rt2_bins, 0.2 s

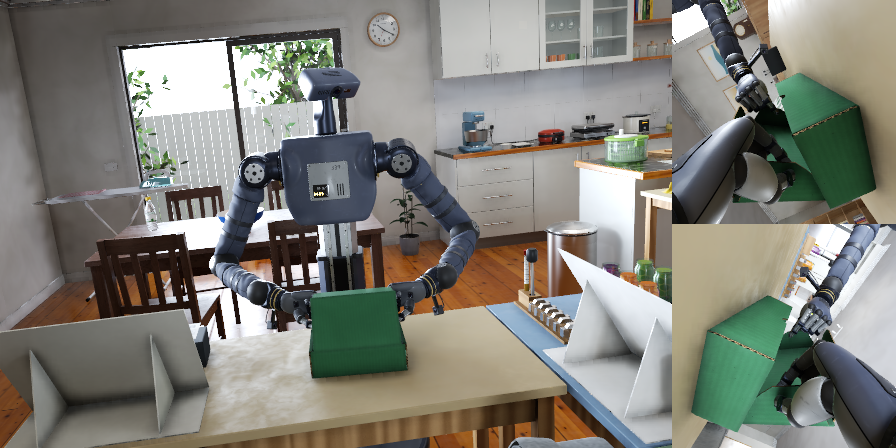R 468 -40 101, 89 37 -25, -37 93 4, 0, tips 11 37 123, 17 52 123, 7 45 61, -10 43 56, -22 42 51. L 459 152 100, 92 -30 -26, 30 95 -3, 0, tips 14 -37 123, 17 -52 123, 7 -45 61, -10 -43 56, -22 -42 51. Base. Camera 1801 111 659, -98 -6 -21, -4 99 -9

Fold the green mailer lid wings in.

0 127 128 126 114 113 124 255 128 128 128 128 128 128 128 128 128 128 128 128 128 128 128 127 128 126 142 115 134 255 127 129 129 128 128 128 128 128 128 128 128 128 128 128 128 128 128 128
